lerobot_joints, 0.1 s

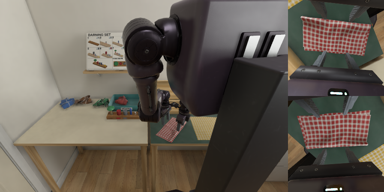R joints -9 8 -25 92 -17 -76 2, 355 -79 851, 5 4 -100, 67 -74 0, 62. L joints 14 -7 -21 62 -29 -79 -87, 438 0 850, -10 -9 -99, -67 74 0, 62. Torso joints 939. Base. Camera -291 289 1482, 86 -16 -48, -19 -98 -2
{"right_j1.pos": -9.4, "right_j2.pos": 8.2, "right_j3.pos": -25.5, "right_j4.pos": 92.1, "right_j5.pos": -17.5, "right_j6.pos": -75.7, "right_j7.pos": 1.7, "right_grip.pos": 56, "left_j1.pos": 13.8, "left_j2.pos": -6.9, "left_j3.pos": -21.3, "left_j4.pos": 61.7, "left_j5.pos": -29.5, "left_j6.pos": -78.9, "left_j7.pos": -86.8, "left_grip.pos": 56, "t1.pos": 939.0, "forward.pos": 0.0, "left.pos": 0.0, "turn_left.pos": 0.0}

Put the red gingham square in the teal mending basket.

{"right_j1.pos": -9.4, "right_j2.pos": 8.3, "right_j3.pos": -26.2, "right_j4.pos": 91.9, "right_j5.pos": -16.4, "right_j6.pos": -75.4, "right_j7.pos": 2.6, "right_grip.pos": 56, "left_j1.pos": 14.5, "left_j2.pos": -7.3, "left_j3.pos": -20.9, "left_j4.pos": 60.4, "left_j5.pos": -30.4, "left_j6.pos": -78.7, "left_j7.pos": -87.9, "left_grip.pos": 56, "t1.pos": 939.0, "forward.pos": 0.0, "left.pos": 0.1, "turn_left.pos": 0.0}
